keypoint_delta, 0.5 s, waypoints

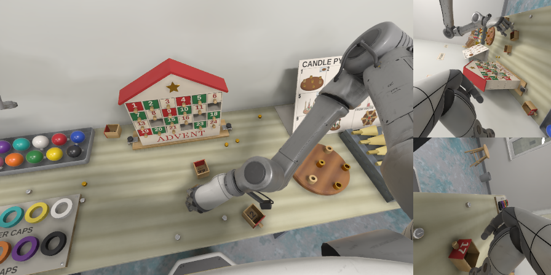R -20 593 226, -32 83 46, -82 0 -57, 38, tips 13 14 134, 16 88 136, 7 47 80, -11 43 71. L -477 318 328, -2 72 69, -100 3 -6, 34, tips 13 -16 134, 16 -85 136, 7 -47 80, -11 -43 71. Base. Camera 658, 0 80 60, 100 0 0

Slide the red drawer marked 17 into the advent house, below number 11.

R500534500478500484523500515t501510500i500487500m500500499r500500500 L500500500496500500505499500t500500500m500500500r500499500 B500500500
